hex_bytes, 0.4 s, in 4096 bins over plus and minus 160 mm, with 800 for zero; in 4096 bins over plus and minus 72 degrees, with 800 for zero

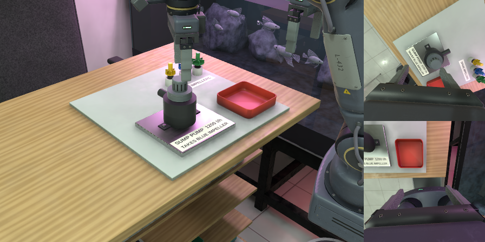R 288 345 888, 0 100 0, 67 0 74, 110. L 3 365 783, 1 100 0, -16 0 99, 81. Camera 549, 0 54 84, 100 0 0

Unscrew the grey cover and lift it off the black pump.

8098048078008008000007DC9628348047FDCBB438
